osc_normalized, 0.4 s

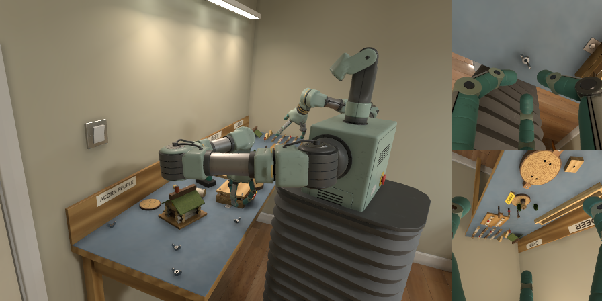R 447 -468 251, 52 -33 -79, 83 38 40, 140, tips 0 -78 147, 67 39 147, -68 39 147. L 349 94 92, 0 -1 -100, 95 -31 1, 29, tips 0 23 146, 19 -11 146, -19 -11 146. Base. Camera -182 876 597, 58 -75 -31, -78 -62 5

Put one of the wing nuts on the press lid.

[0.004, -0.005, -0.004, 0.000, 0.000, 0.000, -0.98, 0.000, 0.000, 0.000, 0.000, 0.000, 0.000, 0.000, 0.000, 0.000, -0.003, 0.000, -0.174, 0.003, -0.002, 0.049, 0.54, 0.000, 0.000, 0.000, 0.000, 0.000, 0.000, 0.000, 0.000, 0.000, 0.000, 0.000, 0.000]
